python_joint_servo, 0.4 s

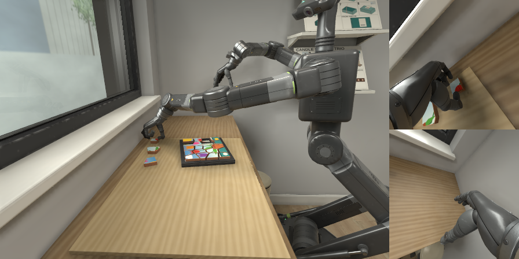R joints 122 45 -102 116 -106 85 -94, 485 -178 255, 0 0 -100, 97 -26 0, 96, tips 15 -12 123, 21 106 124, 4 106 125, -13 107 122, -28 104 102. L joints 80 20 -83 49 47 -60 57, 714 209 25, 0 1 -100, -95 -32 0, 23, tips 16 -20 107, 17 -73 108, 6 -44 74, -10 -41 66, -22 -39 60. Torso joints 260. Base. Camera 94 1006 395, 42 -85 -31, -90 -43 -3
right.servo_j([2.129, 0.779, -1.782, 2.018, -1.851, 1.492, -1.646])
right.gripper.move(0.096)
right.move_thumb(0.015, -0.012, 0.123)
right.move_index(0.021, 0.106, 0.124)
right.move_middle(0.004, 0.106, 0.125)
right.move_ring(-0.013, 0.107, 0.122)
right.move_little(-0.028, 0.104, 0.102)
left.servo_j([1.391, 0.347, -1.443, 0.850, 0.824, -1.042, 1.003])
left.gripper.move(0.023)
left.move_thumb(0.016, -0.020, 0.107)
left.move_index(0.017, -0.073, 0.108)
left.move_middle(0.006, -0.044, 0.074)
left.move_ring(-0.010, -0.041, 0.066)
left.move_little(-0.022, -0.039, 0.060)
torso.move(0.260)
base.move(0.000, 0.000, 0.000)

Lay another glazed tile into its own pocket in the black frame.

right.move_thumb(0.015, -0.013, 0.123)
left.servo_j([1.383, 0.343, -1.443, 0.843, 0.819, -1.032, 1.006])
left.gripper.move(0.018)
left.move_thumb(0.017, -0.024, 0.107)
left.move_index(0.017, -0.069, 0.108)
left.move_little(-0.021, -0.039, 0.059)
